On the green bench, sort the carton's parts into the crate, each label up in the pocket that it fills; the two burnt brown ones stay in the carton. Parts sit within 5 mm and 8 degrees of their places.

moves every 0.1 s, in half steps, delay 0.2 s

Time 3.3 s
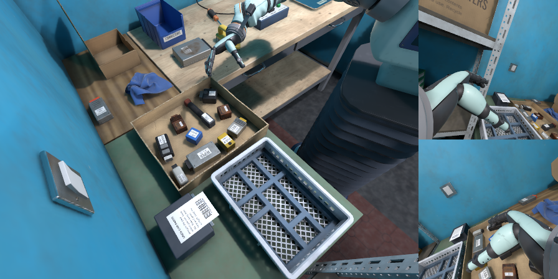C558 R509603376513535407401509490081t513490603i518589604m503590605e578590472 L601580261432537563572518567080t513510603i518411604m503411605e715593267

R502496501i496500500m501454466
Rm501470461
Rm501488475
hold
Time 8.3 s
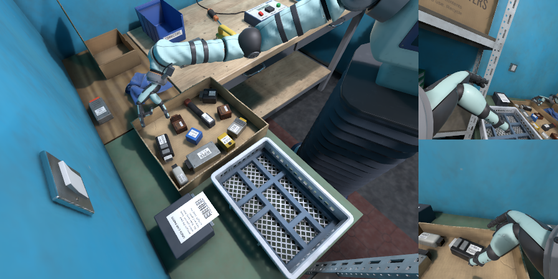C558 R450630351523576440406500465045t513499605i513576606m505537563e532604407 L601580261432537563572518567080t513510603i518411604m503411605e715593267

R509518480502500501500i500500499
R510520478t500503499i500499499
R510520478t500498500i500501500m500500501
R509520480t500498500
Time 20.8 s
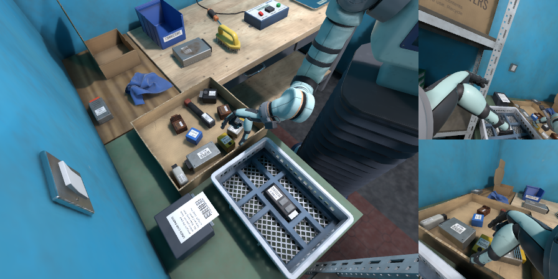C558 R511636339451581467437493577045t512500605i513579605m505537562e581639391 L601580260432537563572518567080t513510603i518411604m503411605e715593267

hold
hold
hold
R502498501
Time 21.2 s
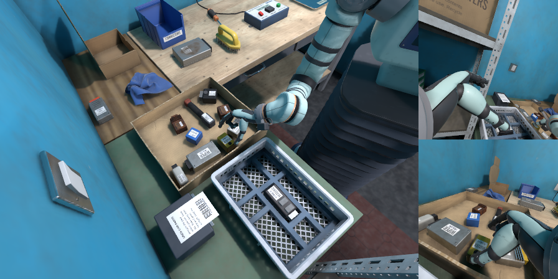C558 R509639341449581470440492580045t512500605i513579605m505537562e580639393 L601580261432537563572518567080t513510603i518411604m503411605e715593267

hold
R502498501
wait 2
R497512501
R493526500
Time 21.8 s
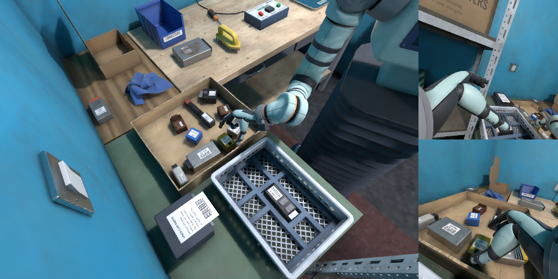C558 R509639341449581470440492580045t512500605i513579605m505537562e581639392 L601580260432537563572518567080t513510603i518411604m503411605e715593267

R493528500498500499500
R497526501
R499522502
R499514502
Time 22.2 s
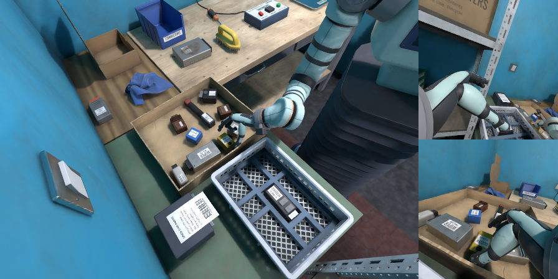C558 R508643341449581470440492580045t512500605i513579605m505537562e580639394 L601580260432537563572518567080t513510603i518411604m503411605e715593267

R501506503
hold
hold
hold
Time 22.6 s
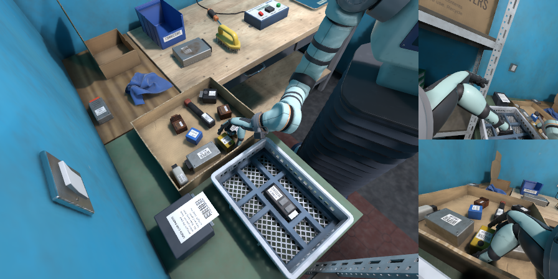C558 R508648340450581470440493580045t512500605i513579605m505537562e581639395 L601580260432537563572518567080t513510603i518411604m503411605e715593267

hold
hold
R499496502
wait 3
Rt500504500i500495500
hold
Rt500504500i500495500
Rt500504500i500495500
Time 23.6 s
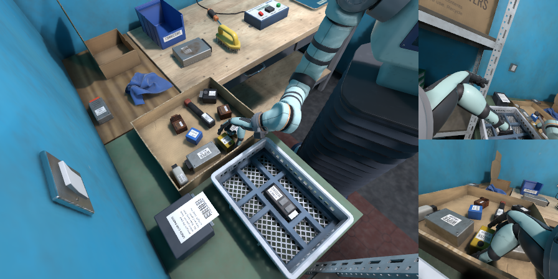C558 R508647341450581470440493580043t512501605i513576605m505537562e581639395 L601580260432537563572518567080t513510603i518411604m503411605e715593267

Rt500504500i500495500
Rt500504500i500495500
Rt501500500i500499500
Rt501506500i501493500m500500499
Rt501512500i501487499m500500497
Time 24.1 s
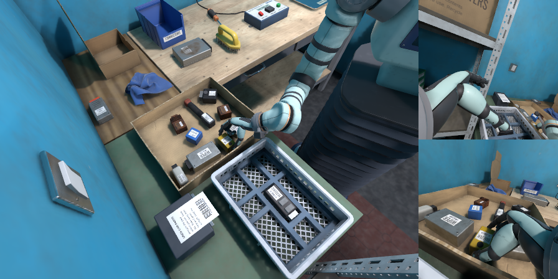C558 R508648341450581470440493580036t512505605i512571605m505537562e581639395 L601580260432537563572518567080t513510603i518411604m503411605e715593267

Rt500517499i501483498
R501486503m500500497e492498498
R501466503t500518498i501483498m500500497e492498490
R501444498500498500500t501518498i502483498e493498480
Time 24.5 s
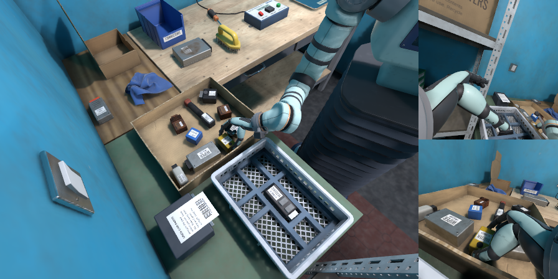C558 R508647341450581470440493580035t513506605i512569605m505537560e581639395 L601580260432537563572518567080t513510603i518411604m503411605e715593267

R502422497500492500500m500500497e489494471
R504422489500482500500e483494478
R507442481500472500500
R506462474499466502500m500500498
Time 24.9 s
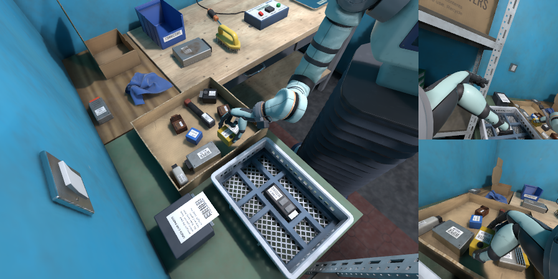C558 R508634340451581467437493577034t512507604i513570605m505537556e579638391 L601580260432537563572518567080t513510603i518411604m503411605e715593267

R508472467499464502500
R510480464500464500500
R511486462500464500500m500501498e469490517
R512490460500464500500e466488522
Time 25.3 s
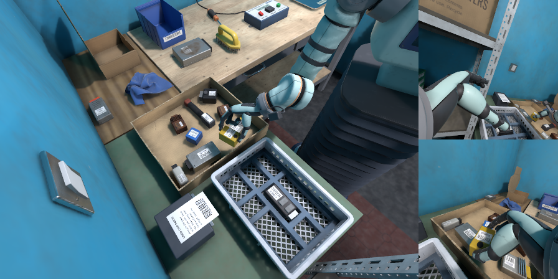C558 R510626332461581456419493558034t512507604i513570605m505537554e574637392 L601580260432537563572518567080t513510603i518411604m503411605e715593267

R512492460498462499500e467488520
R512494460498462499500e467488518
R512496460498464499500e465486516
R510496459498464499500
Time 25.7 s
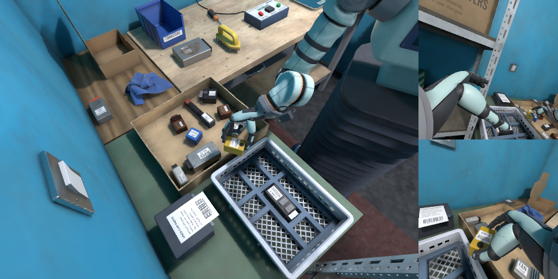C558 R513625323475581447406493533035t512507604i513570605m505538553e567635395 L601580260432537563572518567080t513510603i518411604m503411605e715593267

R510498459498462499500
R512498460498462499500
R512498460500464500500
R510500459500464500500
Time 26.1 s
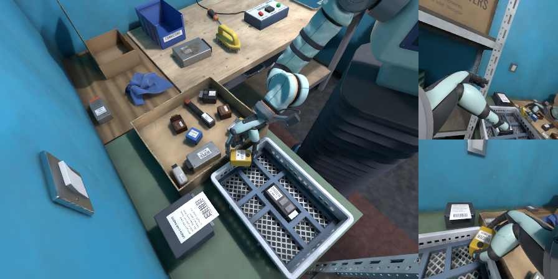C558 R516625313491581442400493506035t512507604i513570605m505538553e560631398 L601580260432537563572518567080t513510603i518411604m503411605e715593267

R511500458498462499500e461474507
R511502458498462499500
R510504459498464499500
R510504459498464499500
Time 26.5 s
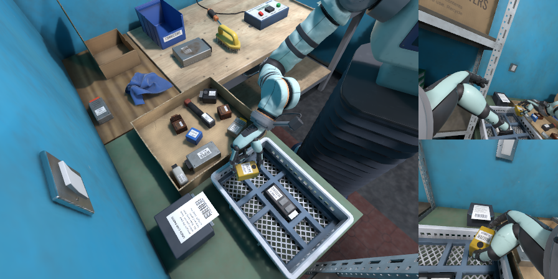C558 R518625303507581442403493478035t512507604i513570605m505538553e552626399 L601580260432537563572518567080t513510603i518411604m503411605e715593267

R511506458498462499500
R511512458498468499500
R512516456498478499500
R509512466500486500500
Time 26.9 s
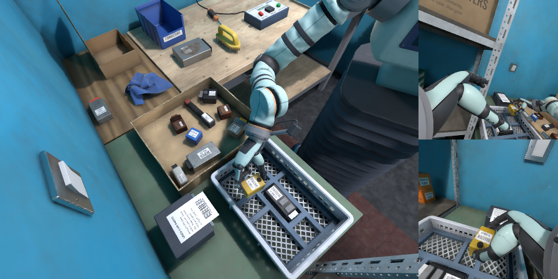C558 R521627293523581446413493452035t512507604i513570605m505538553e545621398 L601580260432537563572518567080t513510603i518411604m503411605e715593267

R506506485500494500500
hold
hold
hold
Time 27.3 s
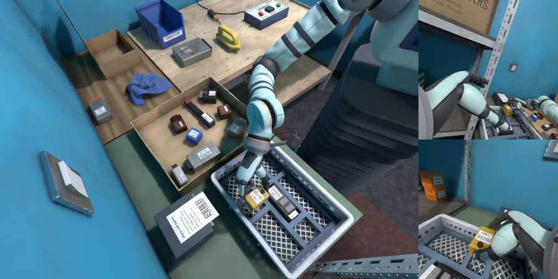C558 R523630287528581448417493445035t512507604i513570605m505538553e544620393 L601580260432537563572518567080t513510603i518411604m503411605e715593267

R500514500
R499532497
R501542498499498497500
R502546501t503517499
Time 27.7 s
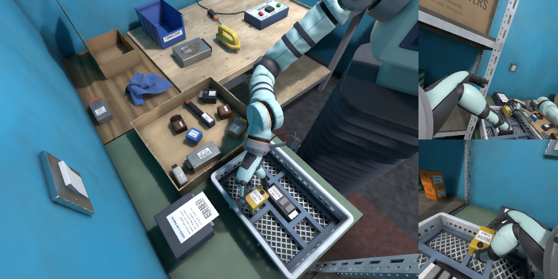C558 R523633287528581448417493445035t512507604i513570605m505538553e545620393 L601580261432537563572518567080t513510603i518411604m503411605e715593267

R501544503500500500500
R501536503
R501526503
R501518503
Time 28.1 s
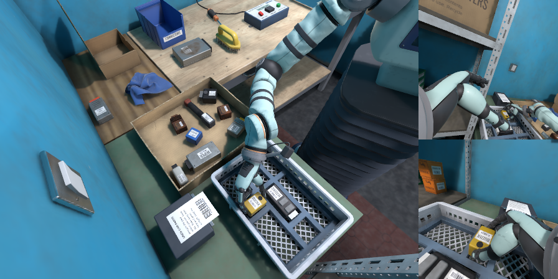C558 R523643287529581448417494444035t514506605i513570605m505538553e547623394 L601580260432537563572518567080t513510603i518411604m503411605e715593267

R502508501t500518498
hold
hold
hold
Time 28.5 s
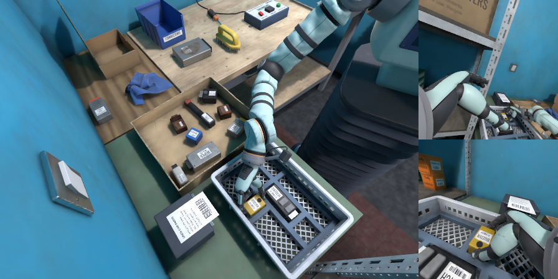C558 R523647287529581448417494444035t514507605i513570605m505538553e549624394 L601580260432537563572518567080t513510603i518411604m503411605e715593267

Rt500509500i500491500
Rt501500500i500499500
R501498503t500499500i500501500
Rt500498500i500501500
Rt500498500i500502500
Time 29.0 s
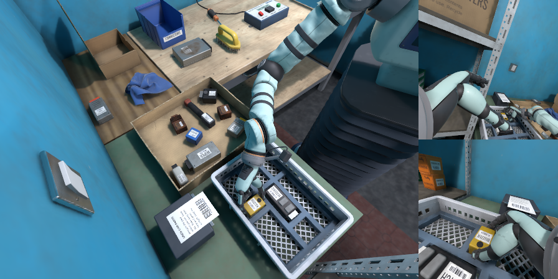C558 R523647287529581448417494444035t513506605i513570605m505538553e549624394 L601580260432537563572518567080t513510603i518411604m503411605e715593267

Rt500498500i500503500
Rt500497500i500503500
Rt500499500i500503500m500499503
R502496501m500499506
Rm500498506
Ri500501500m500500505
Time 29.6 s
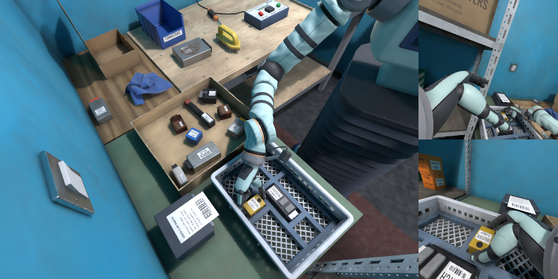C558 R523647287529581448417494444041t513502605i513574605m505538553e549624394 L601580260432537563572518567080t513510603i518411604m503411605e715593267

R502494504m500500502
Ri500501500
R503494502m500500501
R503478502t499500500m500500502
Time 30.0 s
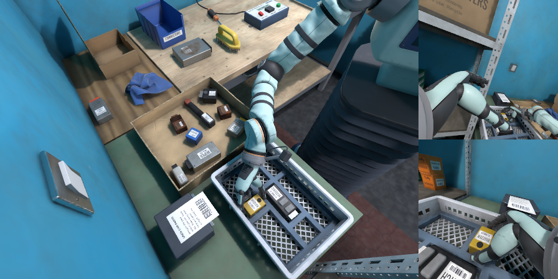C558 R523647287529580448417494444041t513502605i513575605m505537559e549624394 L601580260432537563572518567080t513510603i518411604m503411605e715593267

R502452501
R496432507500506500500m500500502
R489424519500516500500
R484436528500524500500
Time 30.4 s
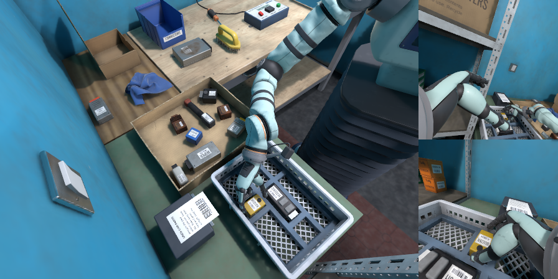C558 R523642287529580448417494444041t513502605i513576606m505537561e548623394 L601580260432537563572518567080t513510603i518411604m503411605e715593267

R480458530500532500500
R479476532500536500500
R479484532499538502500
R478490534501538503500
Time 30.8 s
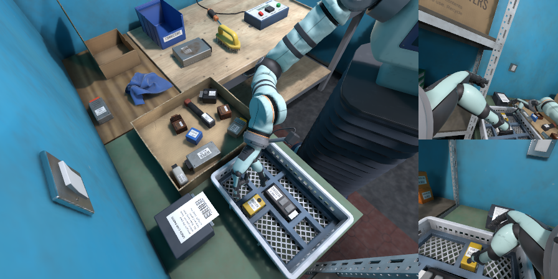C558 R519629292520580444409494459041t513502605i513576606m505537562e547623394 L601580261432537563572518567080t513510603i518411604m503411605e715593267

R477494535502538501500e520514493
R478496534500538500500
R476496532500538500500
R475498534502540501500
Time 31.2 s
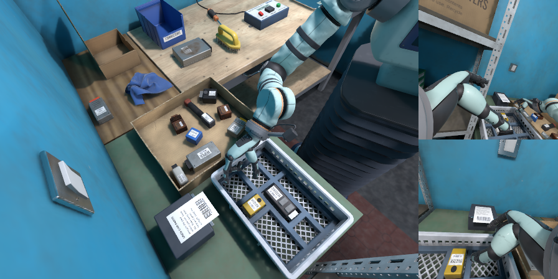C558 R513627299502581441401493487041t513502605i513576606m505537562e552626394 L601580260432537563572518567080t513510603i518411604m503411605e715593267

R478500534501540503500
R478500534501538503500
R476500532502538501500e518508478
R476502532502538501500e516506477
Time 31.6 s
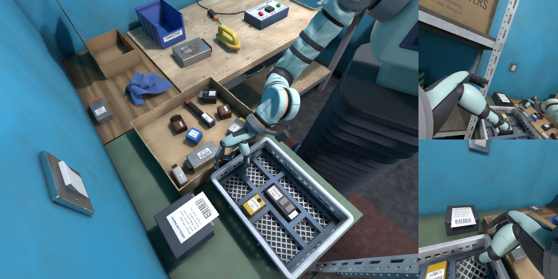C558 R507626307485580442402493516041t513502605i513576606m505537562e558630390 L601580260432537563572518567080t513510603i518411604m503411605e715593267

R476504532502538501500e520504474
R476506532502538501500e518504473
R477510531500540500500e516502472
R477514531502540501500
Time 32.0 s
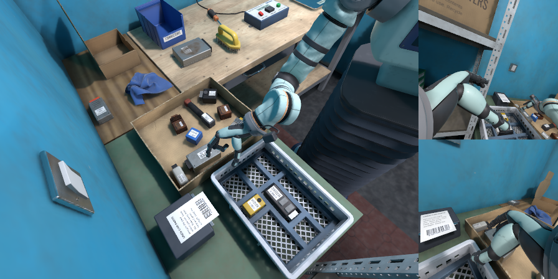C558 R501627314469581449410493543041t513502605i513576606m505537562e562631386 L601580260432537563572518567080t513510603i518411604m503411605e715593267

R478514529502538501500
R479520527502538501500
R480522526502538501500
R481526528502534501500
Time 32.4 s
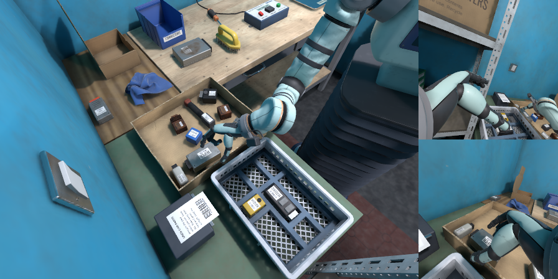C558 R496630321456581461426492567041t513502605i513576606m505537562e566631380 L601580260432537563572518567080t513510603i518411604m503411605e715593267

R478534529500526500500
R482528522500516500500
R493510512
R499500506500502500500
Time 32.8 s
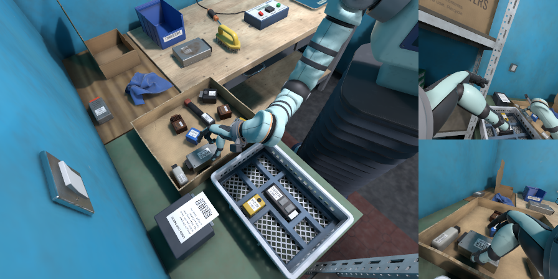C558 R491637327447581474446492584041t513502605i513576606m505537562e568631375 L601580260432537563572518567080t513510603i518411604m503411605e715593267

hold
hold
R498512499t500497500i500504500e491498507
R495526497501500503500
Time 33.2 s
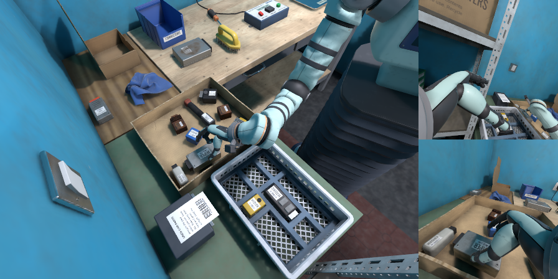C558 R489639329446581475448492585041t513502605i513576606m505537562e567631375 L601580260432537563572518567080t513510603i518411604m503411605e715593267

R494530499
R496526500
R500520500
R502514501
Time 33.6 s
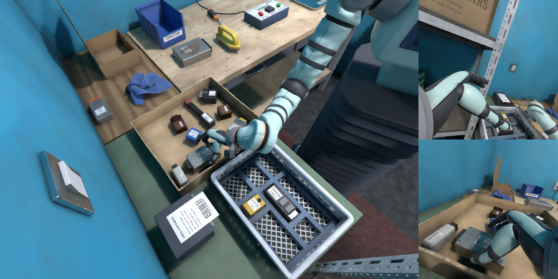C558 R488644328445580476448491585046t512500605i513580606m505537562e566631377 L601580260432537563572518567080t513510603i518411604m503411605e715593267

R501506503
hold
hold
hold
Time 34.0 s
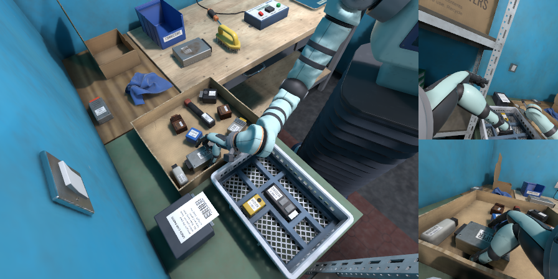C558 R488647328445580476448491585046t513499605i513580606m505537562e566631378 L601580260432537563572518567080t513510603i518411604m503411605e715593267

Rt500505500i500496500
hold
Ri500496500
Rt500504500i500496500
Rt500504500i500496500
Ri500496500
Rt500503500i500496500
Rt500499500i500501500
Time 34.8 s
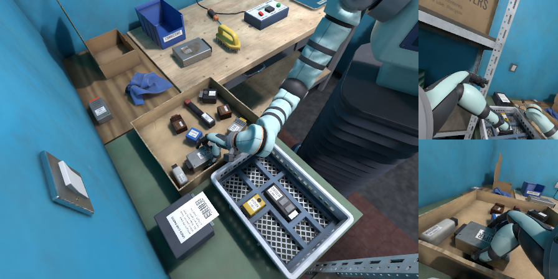C558 R488647328446580476448491585037t513505605i513573606m505537562e566631378 L601580260432537563572518567080t513510603i518411604m503411605e715593267

Rt501507500i501492500m500500499
Rt501516499i501484499m500500497
Rt501523497i502478497
Rm500500497
R502486501t501523496i502478496m500500497
R502466501
R503440499500498500500m500500497
R506414497500494500500t502523497e490488482
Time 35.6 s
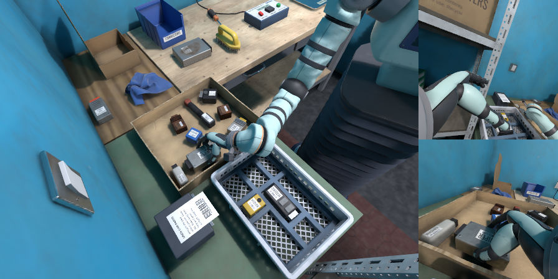C558 R488646328446580476448491585033t512508604i513570605m505537558e567631377 L601580260432537563572518567080t513510603i518411604m503411605e715593267

R514414488500486500500e488490486
R523436476500474500500t503523497m500500498e492496498
R528456468500466500500
R530470464500464500500
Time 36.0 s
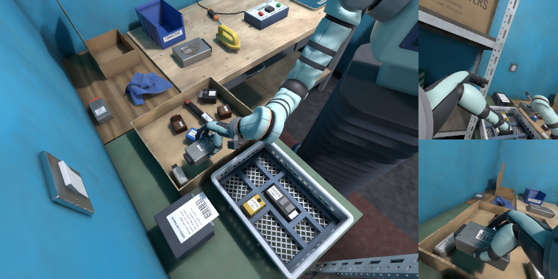C558 R490630325448581471441491580033t512507604i513570605m505537555e565630375 L601580260432537563572518567080t513510603i518411604m503411605e715593267

R534482462500464500500m500501498
R535488460500464500500
R535492460498464499500e488500521
R534494462497464501500
